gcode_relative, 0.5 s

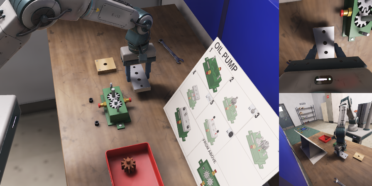R 585 280 44, 0 -1 -100, -98 -22 1, 58. Camera 551 -626 830, 3 72 -69, 100 -4 1

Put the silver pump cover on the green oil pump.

G91 G1 X-60.2 Y-86.2 Z52.4 A0.0 B0.0 C0.0 S47.6
